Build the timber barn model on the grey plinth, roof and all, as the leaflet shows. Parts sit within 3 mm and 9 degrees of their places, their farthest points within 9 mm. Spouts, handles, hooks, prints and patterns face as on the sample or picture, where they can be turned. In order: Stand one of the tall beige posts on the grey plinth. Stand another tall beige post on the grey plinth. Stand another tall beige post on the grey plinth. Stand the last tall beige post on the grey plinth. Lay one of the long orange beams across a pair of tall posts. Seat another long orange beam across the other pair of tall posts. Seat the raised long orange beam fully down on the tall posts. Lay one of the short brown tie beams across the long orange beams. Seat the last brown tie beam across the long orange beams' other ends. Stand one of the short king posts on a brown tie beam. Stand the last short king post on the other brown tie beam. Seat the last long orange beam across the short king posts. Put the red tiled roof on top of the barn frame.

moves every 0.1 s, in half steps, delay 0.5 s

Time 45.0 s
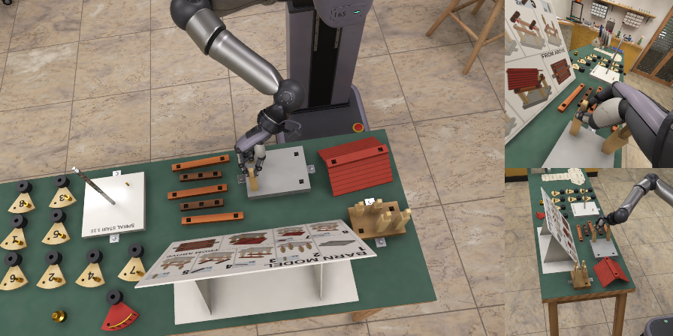C564 R482713350501584446401494489000t516530604i514548605m505538552r491536547e452660425

R502504502504500500500
R502502502
hold
hold
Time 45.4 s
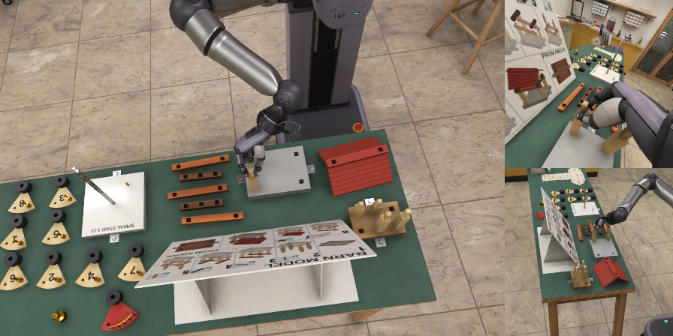C564 R482713350501585447401494489000t515530604i513548606m505538552r491536547e452660425

hold
Rt500504499i501496499
Rt501500500i500499500
Rt500498500i500501500
Rt500497500i500503500
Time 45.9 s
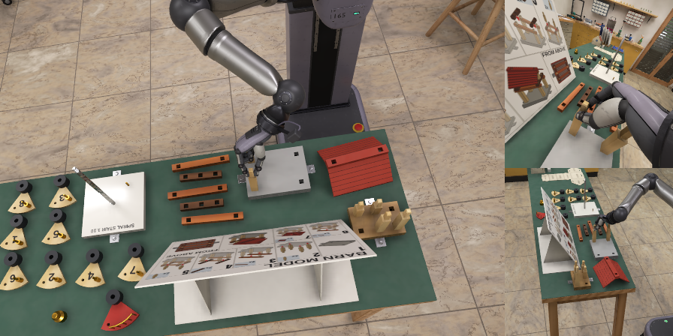C564 R482713350502586449401495489000t515530604i513548606m505538552r491536547e452660425

Rt499496500i499504500
Rt499492500i499509500m500500502r500499502
Rt498491500i499510499m500498504r500499504
Rm500498505r500499504
Rt499498500i500502500m500499506r500499505
Rm500500505r500499505
R502488502m500500505
R502472500m500500502
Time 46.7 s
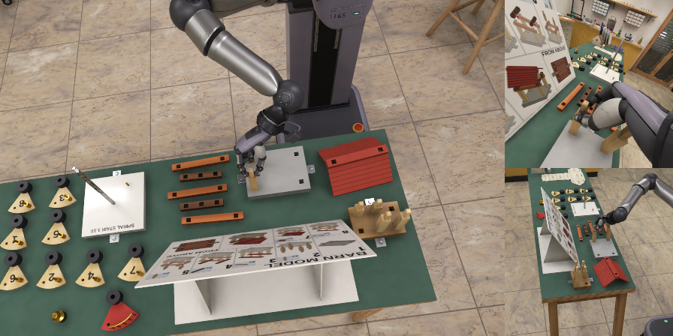C564 R482713350502586449401495489008t515525605i513553606m505538553r491536547e452660425

R510448497500494500500m500500502r500500501
R523428491500486500500
R543424485500476500500
R560436479500466500500
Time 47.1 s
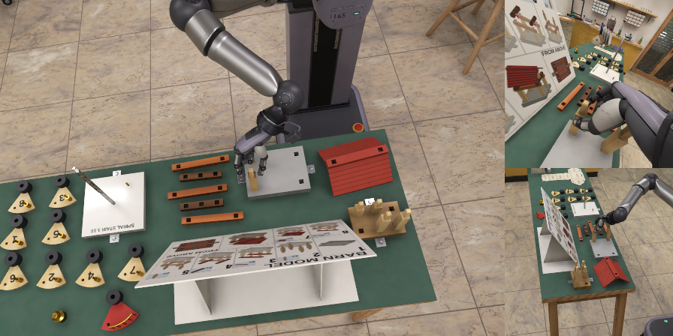C564 R482713350501586449401495489016t513520605i513559606m505536560r492534554e452660425

R572458474500458500500
R575476470500454500500
R577486469502454498500
R577492469502452498500
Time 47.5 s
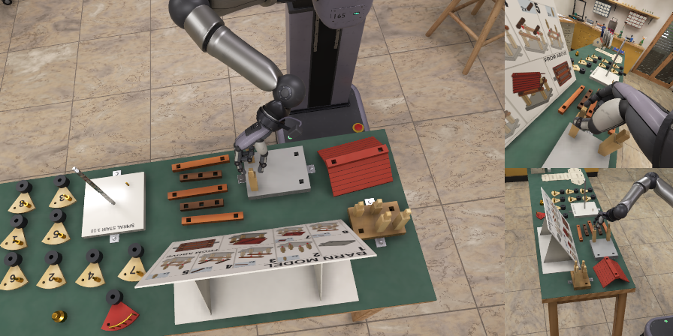C564 R483707349503586449401495486015t513520605i513559606m505536562r492534555e452658426

R579494469502452498500
R579496469500452498500
R579496469500452498500e520504478
R579496469500452498500
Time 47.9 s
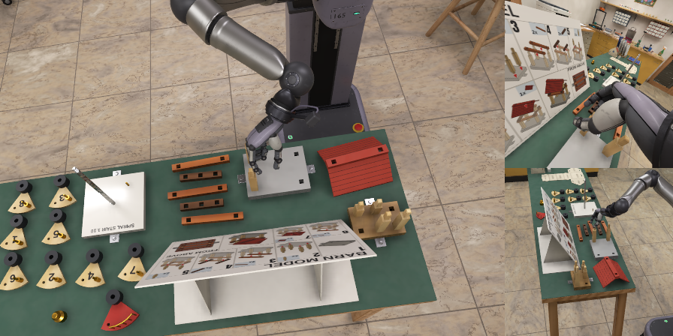C564 R495698345515586452407495462015t513520605i513559606m505536562r491534555e455654424

R579494469500452498500
R579494467500454498500
R579494467500454498500
R579496467502452498500
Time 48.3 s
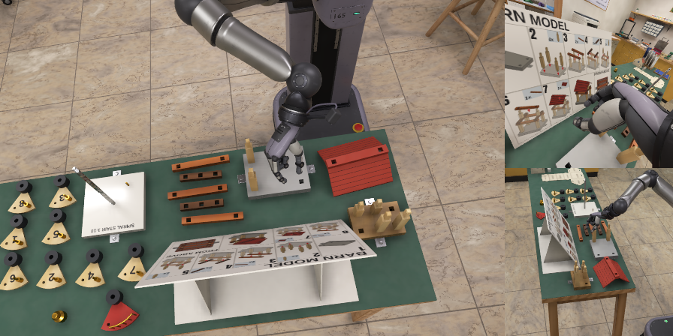C564 R508698340528587459421497439015t513520605i513559606m505536562r491534555e458653421

R579496469502452498500
R579496469500452498500
R579494467500454498500
R581494467500454498500
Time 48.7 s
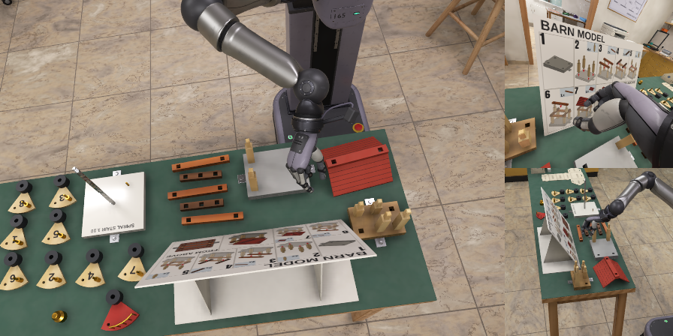C564 R519697335538586467437498422015t513520605i513559606m505536562r491534555e461653418

R581496467500454500500
R581496467500452498500
R577506469500454498500
R569526472500458498500
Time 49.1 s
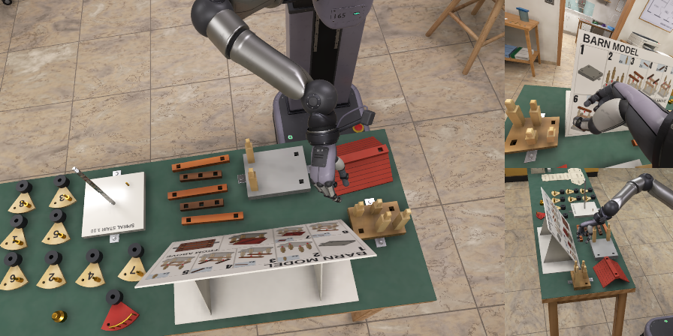C564 R532697330546586479460499408015t513520605i513559606m505536562r491534555e467653413

R554542480500468500500
R535550488500480500500
R516540496
R506524501
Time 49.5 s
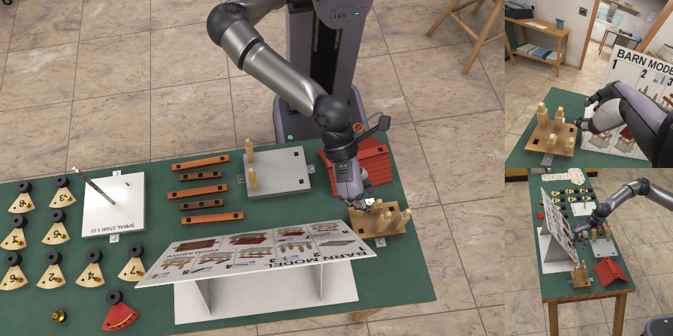C564 R546696325550586493485500401015t513520605i513559606m505536562r491534555e476656407

hold
hold
hold
hold
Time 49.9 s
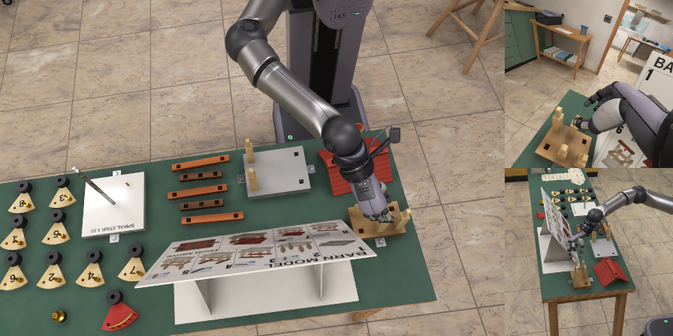C564 R555703321551586504506501400015t513520605i513559606m505536562r491534555e484664402

R500508504498500500500
R500518504
R500530504
R500532504498500500500
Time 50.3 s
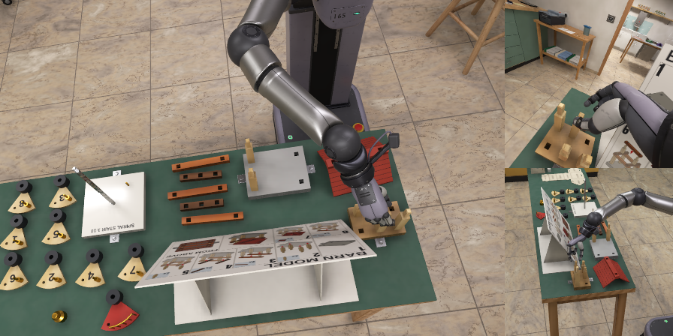C564 R556705321551586504507501400015t513520605i513559606m505536562r491534555e484664401

R500530502
R500524502
hold
R502506502
hold
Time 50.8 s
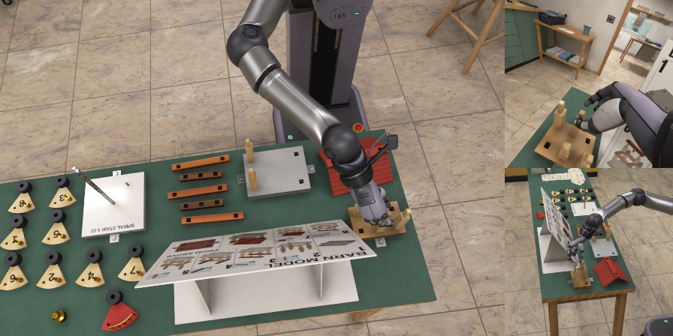C564 R556707321552586503507500400015t513520605i513559606m505536562r491534555e484665401

Rt499505500i500495500
Ri500494500
Rt499505500i500494500
Rt500505500i501493500
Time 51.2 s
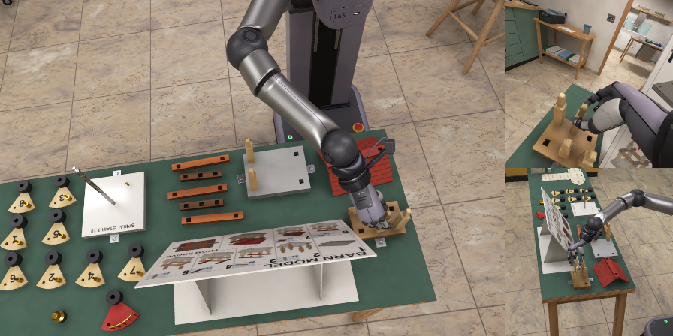C564 R555712321551586503507499400015t513520605i513559606m505536562r491534555e483667401

Rt500505500i501494500
Rt500505500i501493500
Rt500505500i500493500
Rt500502499i500497499
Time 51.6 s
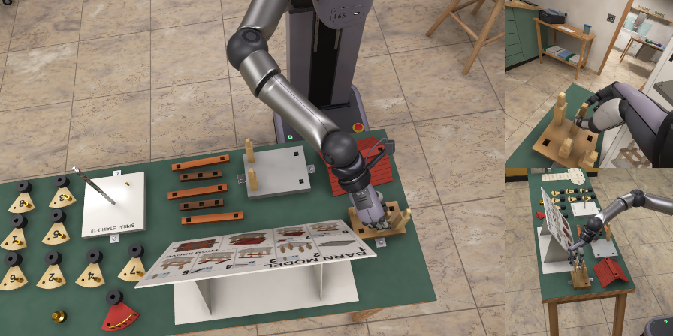C564 R555712321551586503506499400010t513523605i513555606m505536562r491534555e483667401

Rt501506498i501493497m500500499r500500499
Rt501510496i502491496m500500497r500500497
Rt501512496i501494496
Rt501511497i501495497m500500497
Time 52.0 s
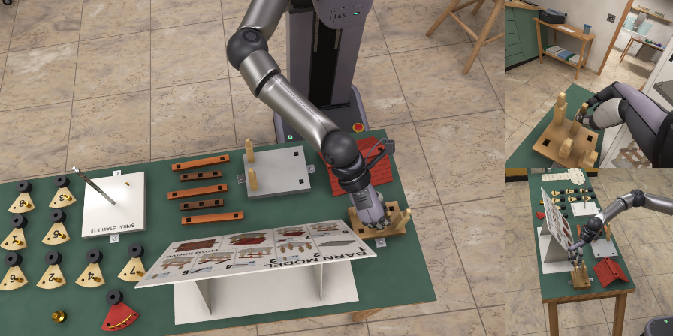C564 R555712321551586503506499400002t512528605i513548606m505536562r491534555e483667401

Rm500500497r500500498
Ri501492497r500500498
hold
Rm500500497r500500498
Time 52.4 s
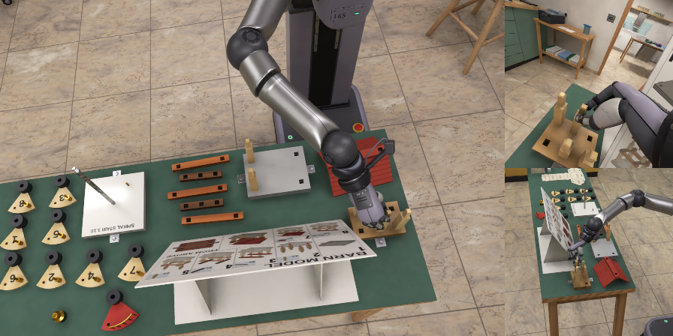C564 R555712321551586503506499400001t512527605i514545606m505536561r491534554e483667401

hold
R500490502
R500476502m500500498r500501498
R502458504
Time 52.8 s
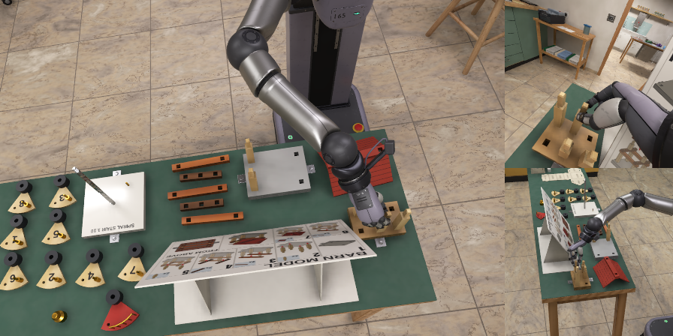C564 R555712321551586503506499400000t512529604i513547606m505536557r492534551e483667401

R502442504
R502426504m500501499r500501499
R500410504
R493406513500508500500
R481412528500520500500
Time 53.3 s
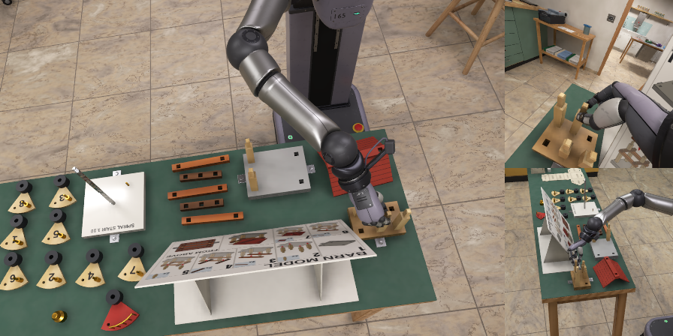C564 R555711321551586503507499400000t512529604i513547606m506537554r492534549e483666401

R469432544500532500500
R459452553500540500500
R456472557500546500500
R454488559500548500500
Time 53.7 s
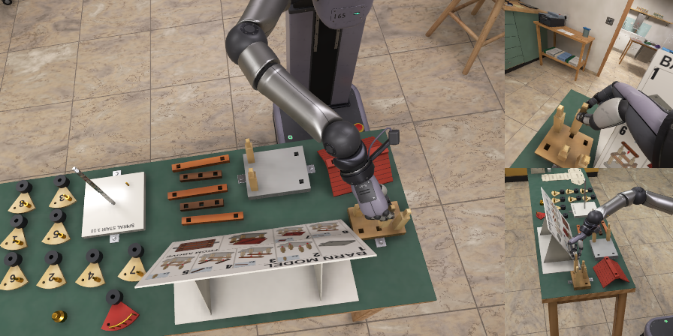C564 R555699321551586503506499400000t512529604i513547606m506537553r491536547e483661403

R454496559500548500500e458472537
R454502559500548498500
R454504559500548498500
R454506559500548498500
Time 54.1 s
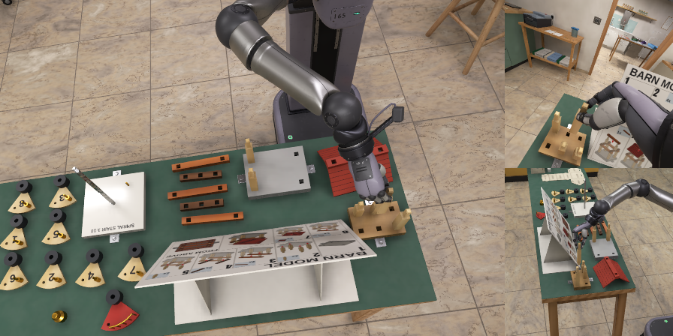C564 R550688327551586494489499401001t512529604i513547606m506538553r491536547e476651409

R454506559500548500500
R454508559500548500500
R456508559500548500500
R456510557500548500500
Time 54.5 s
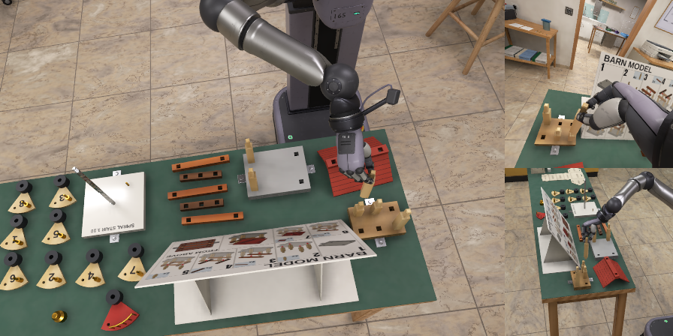C564 R542688336548585480463499407001t512529604i513547606m506538553r491536547e470647415

R456508557500548500500
R456510557502548500500
R456508557502548500500
R456510557502548502500
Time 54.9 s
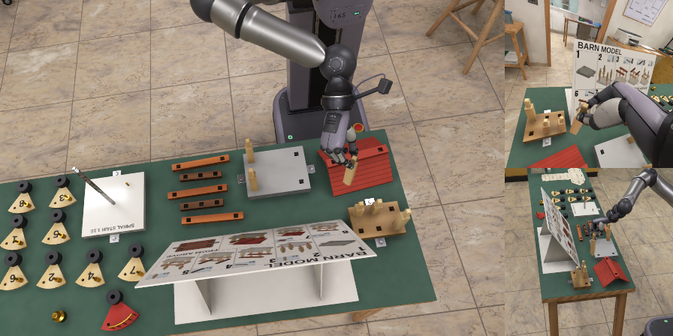C564 R535689344542585469442499419001t512529604i513547606m506538553r491536547e467645418

R456508557500548502500
R456510557500548502500
R458512557500548500500
R458516557500548500500
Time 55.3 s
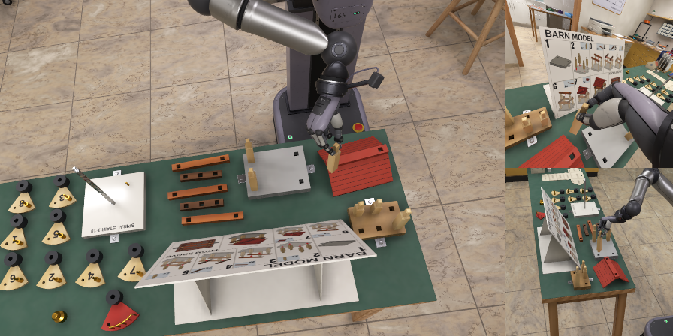C564 R526691354532585458420500440001t512529604i513547606m506538553r491536547e465643421

R459530553500546500500e508490501
R463548548502542500500e510494497
R472560535502532500500
R482560522
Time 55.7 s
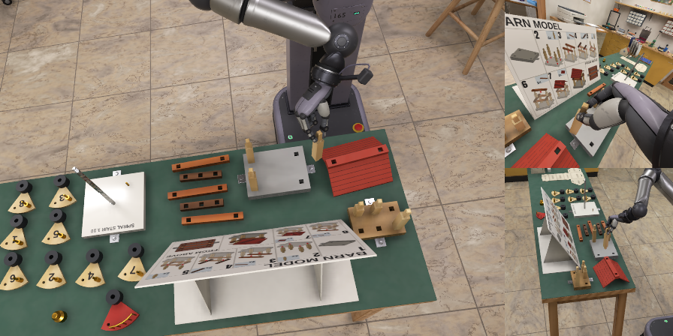C564 R519692362521585452408500460001t512529604i513547606m506538553r491536547e465641422

R493548511500510502500
hold
hold
hold
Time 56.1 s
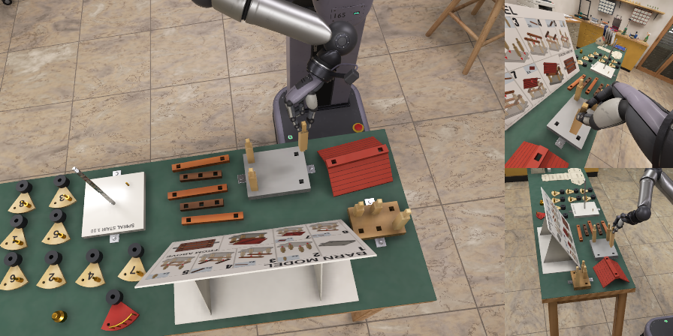C564 R512697371508585448401500485001t512529604i513547606m506538553r491536547e465640423

hold
R502500502
R502504502502500498500
R502508500504502498500
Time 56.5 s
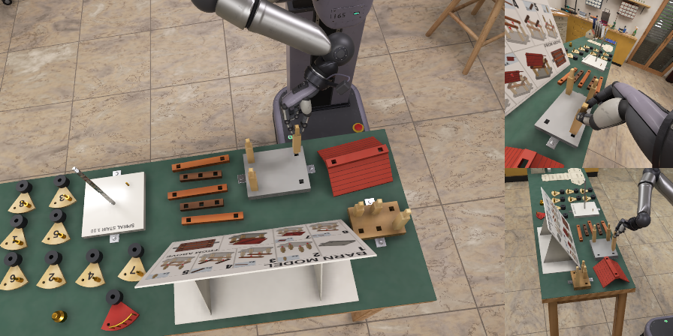C564 R509705373503585448400500494001t512529604i513547606m506538553r491536547e467642420

R502510500
R500510500504502500500
R502510502
R502512502
R502512502
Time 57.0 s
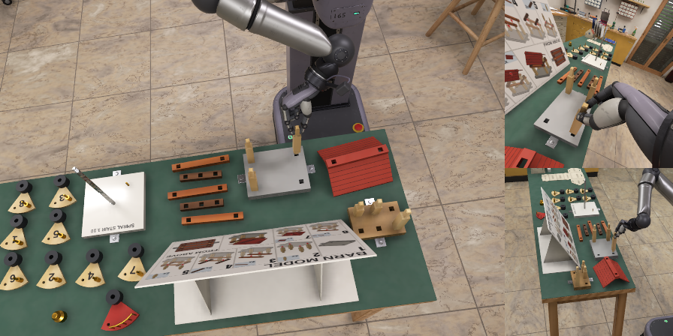C564 R509706373503586448400500495001t512529604i513547606m506538553r491536547e467642420

R502512502
R502512502
R502514502
R502516500
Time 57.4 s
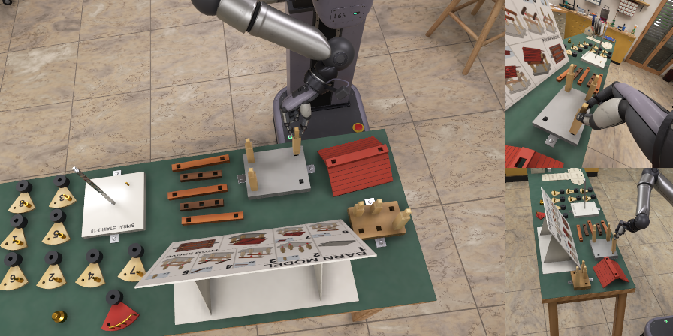C564 R509708373503586450400501496001t512529604i513547606m506538553r491536547e467643419

R502500500
hold
hold
hold
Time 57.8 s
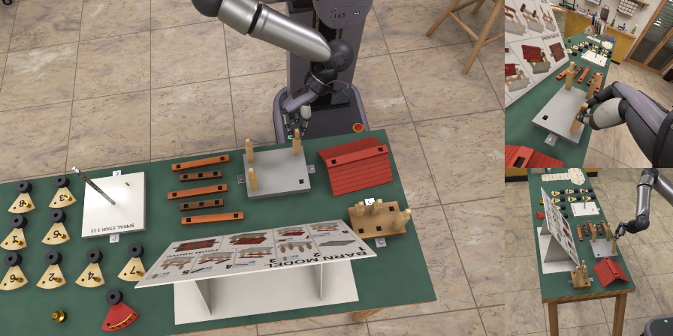C564 R509710373503586450400501496000t513529604i513547606m506538553r491536547e468643419

hold
hold
hold
R502500500500498500500
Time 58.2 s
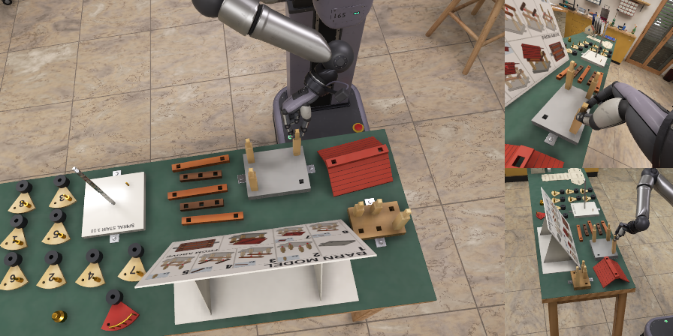C564 R509710373503586450400501496001t513529604i513547606m506538553r491536547e468643418

R500504500500496498500
R500508500500494498500
R500512500
R500516500
R500520500
R502522500
R502524500
R502526500
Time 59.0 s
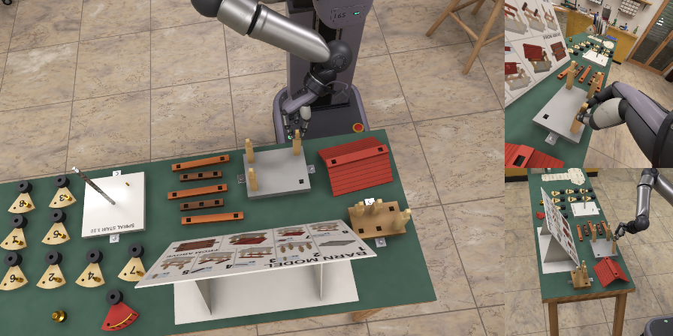C564 R509710373505586450400502493001t513529605i513547606m506538553r491536547e467644419

R502526500
R502526500
R502530500
R502534498
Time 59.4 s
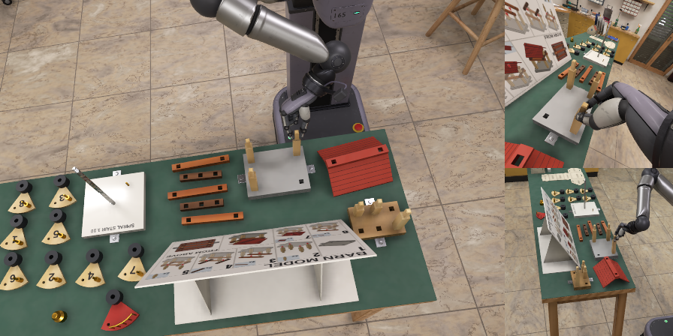C564 R509711373505586449400502493001t513529605i514547605m506538553r491536547e467644419

R502538498
R502502496500500500500
R502502496504500500500
hold
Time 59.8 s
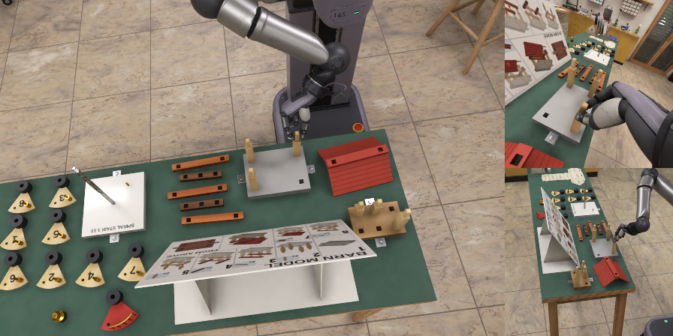C564 R509713373505585448400501493001t513528605i514546605m506538553r491536547e467645418

hold
hold
R502504500
R502504500502500500500
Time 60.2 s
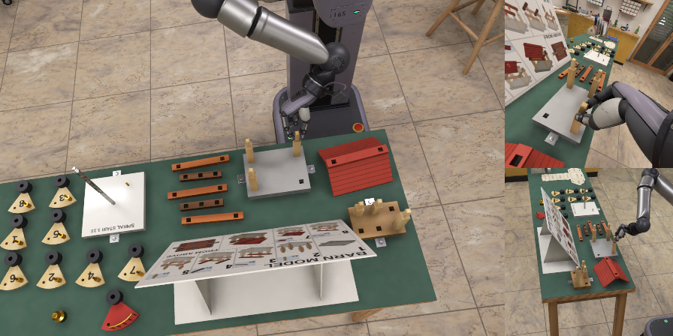C564 R509713374505585447400501493001t514528605i514546605m506538553r491536547e467645418

R502502502504500500500
R502500502
hold
hold
R502500500t500508497i501493497r500501499
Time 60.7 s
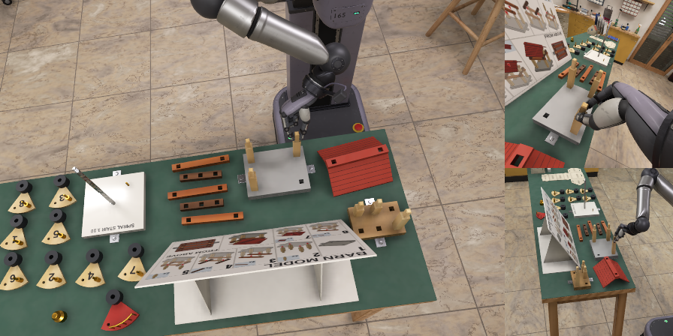C564 R509712373505586449400501493001t513528605i514546605m506538553r491536547e467644418

Rt500504499i500497499
Rt500499500i500501500r500499500
Rt500498500i500502500r500499501
Rt500497500i499503500
Rt500496500i499504500
Rt500492500i499511500m500499502r500499503
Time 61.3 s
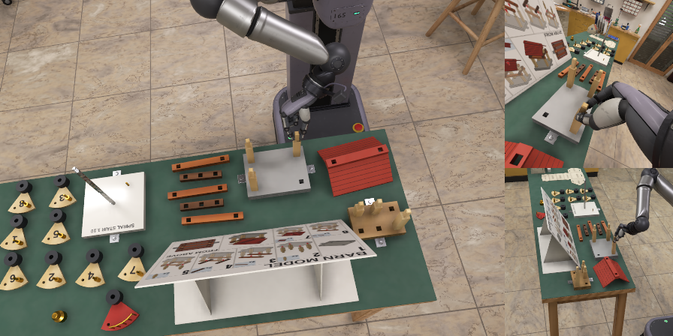C564 R509712373505586450400502493001t513528605i514546605m506538553r491536547e467644419

Rt500494500m500500504r500499504
Rt500497500i500507500m500498505r500498505
Ri500502500m500500506r500499505
Rm500500504
R504486502500498500500m500501504
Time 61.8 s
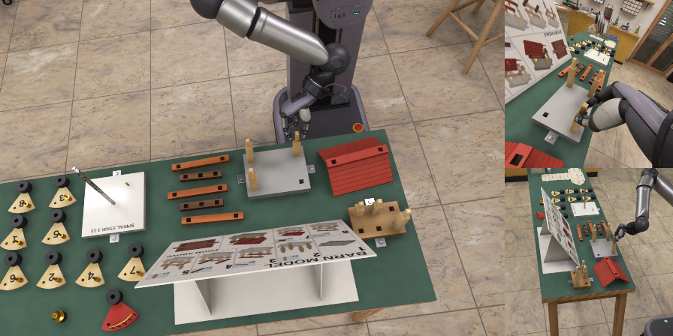C564 R509713373505587450400502493009t513523605i513552605m506537553r491535548e467644418

R504468500r500500501
R511444493500492500500
R522426481500484500500
R537426468500472500500
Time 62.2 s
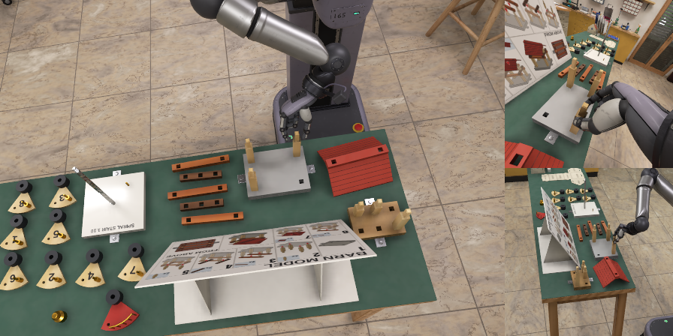C564 R509713373505587450400502493015t513520605i513558605m506536559r492533553e467644418

R550442458498462500500
R557462452498454500500
R561478447498452500500
R560488445498452500500
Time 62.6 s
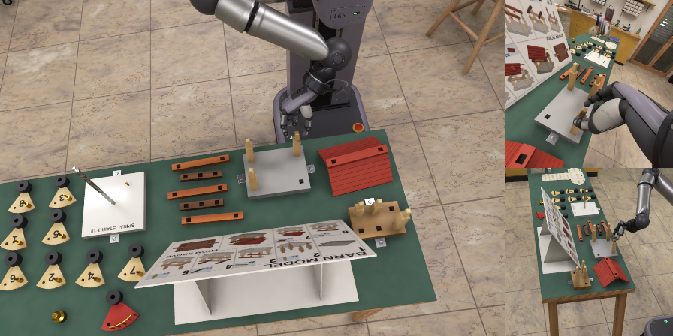C564 R509707372507587450400502490015t513520605i513558605m506537562r492533555e466643420

R560494445498452500500
R561496447498452500500
R561496447498450500500
R561496447498450498500
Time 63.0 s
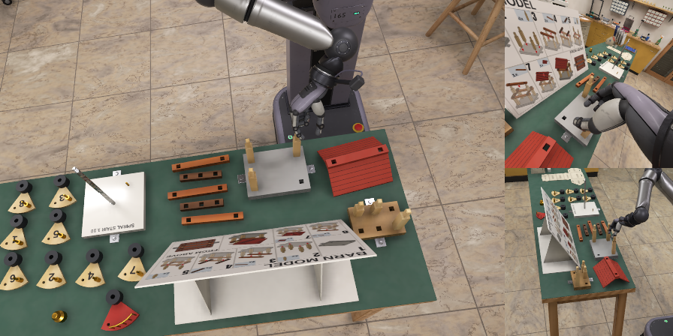C564 R517698366517586453405502470015t513520605i513558605m506537562r492533555e467640422

R560496445498452498500
R560494445498452498500
R562496445498452500500e516520476
R562494445498452500500e517522474
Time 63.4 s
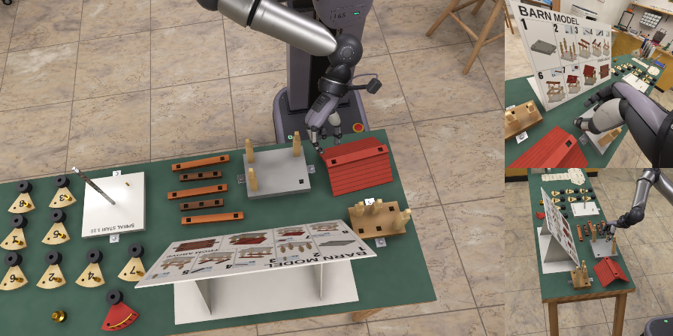C564 R527697357529586458416502445015t513520605i513558605m506537562r492533555e469640420

R560496445498452500500
R560496445498452498500
R560496445498452498500
R562494445498452498500
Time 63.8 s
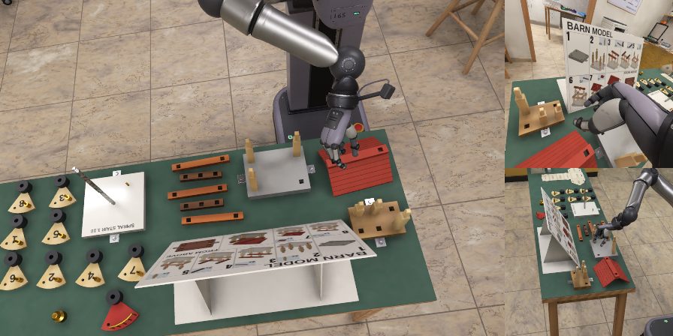C564 R537697348540586467434502425015t513520605i513558605m506537562r492533555e471642417

R562494445498452500500
R562494445498452500500
R562496445498452500500
R559510447498454498500
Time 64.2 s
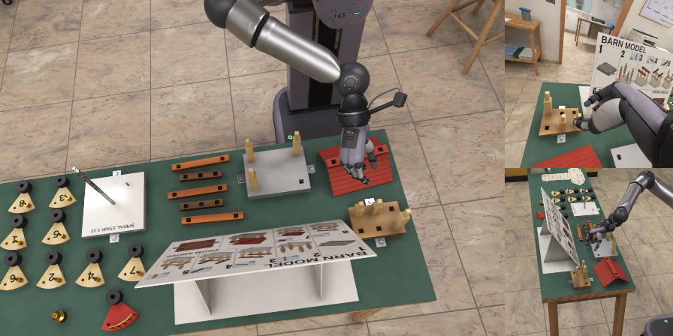C564 R547696339547586479457502410015t513520605i513558605m506537562r492533555e475645413

R555530452498458498500
R540544465498468498500
R524550481
R511538493498492500500
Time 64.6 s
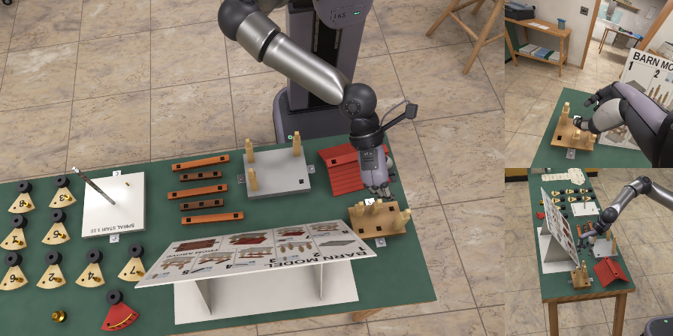C564 R558696330551586492483502402015t513520605i513558605m506537562r492533555e481650407

hold
hold
hold
hold
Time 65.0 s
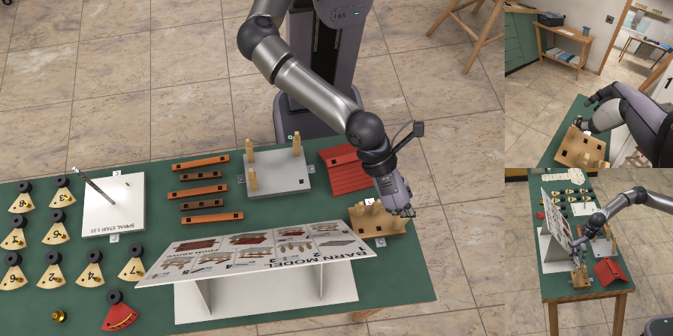C564 R566702323552585504506501400015t513520605i513558605m506537562r492533555e491661401

R498510504498500500500
R495520507
R494532505
R498534504498498500500
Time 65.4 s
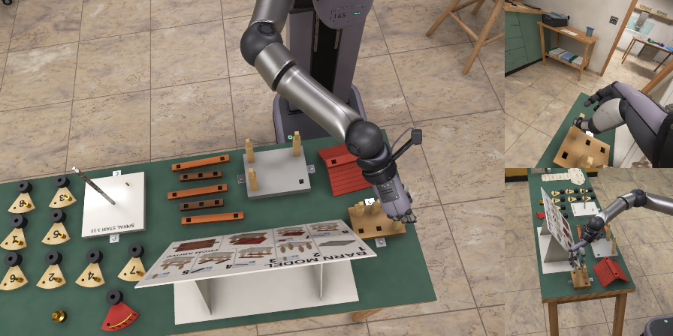C564 R567705322552585504507501400015t513520605i513558605m506537562r492533555e491662400

R500532502
R500526502
R500516502
hold
hold
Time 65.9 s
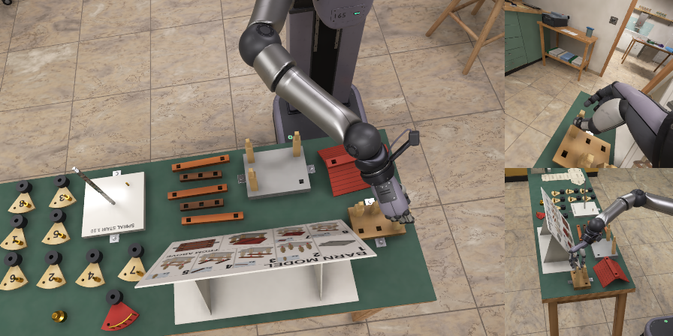C564 R566708323552585504507500400015t513520605i513558605m506537562r492533555e490664400

Rt500505500i500496500
Rt500506500i500495500
Ri500495500
Rt499505500i500495500
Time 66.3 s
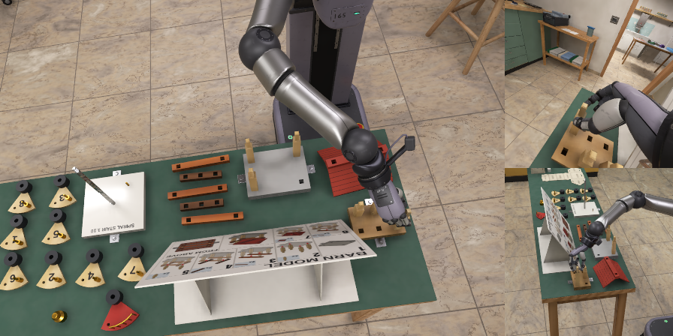C564 R566712323552585504508499400015t513520605i513558605m506537562r492533555e490665400

Rt500505500i501495500
Rt500505500i501495500
Rt500505500i501495500
Rt500506500i500495500
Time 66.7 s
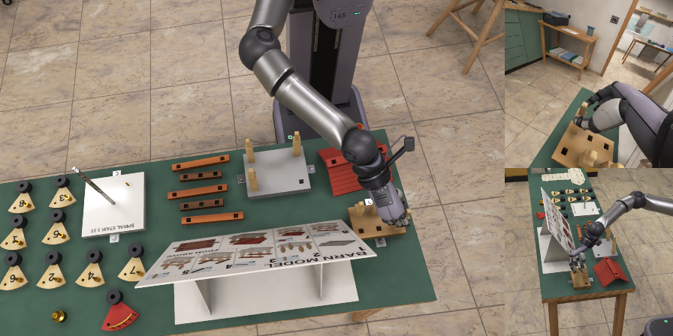C564 R566713323552585504508499400009t513524605i513555605m506537562r492533555e490665400

Rt500504498i500496498
Rt501508497i501492497m500500498r500501498
Rt501509496i502491496m500500497r500500497
Rt501510497i502490497
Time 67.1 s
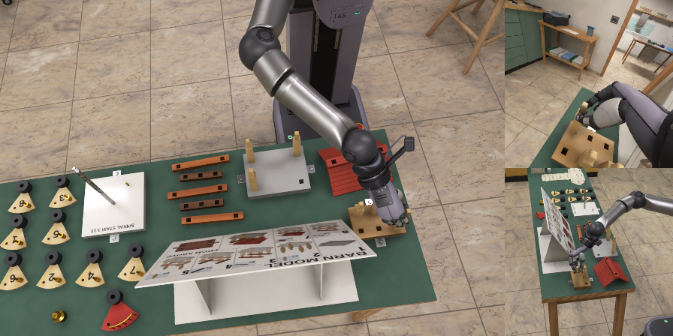C564 R566713323552585504508499400002t513529605i513550606m506537562r492533555e490665400

Rm500500497r500500498
Ri501491497m500500497r500500498
Rr500500498
hold
